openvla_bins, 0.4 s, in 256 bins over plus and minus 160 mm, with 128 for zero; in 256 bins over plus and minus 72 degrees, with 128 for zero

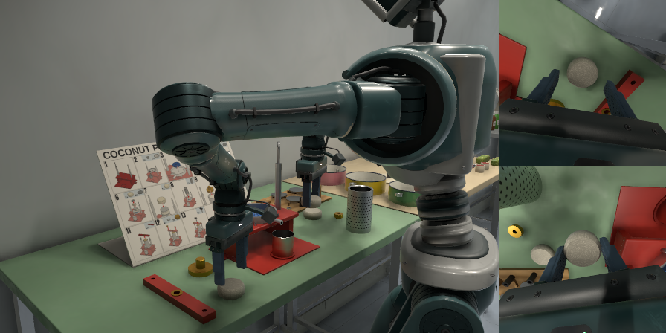R 175 95 1253, 0 97 24, -50 20 -84, 55. L -39 218 926, 1 97 24, -50 21 -84, 75. Base. Camera 485, 0 -97 -24

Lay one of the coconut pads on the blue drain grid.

109 57 83 128 128 128 123 128 128 128 128 128 128 173 128 128 128
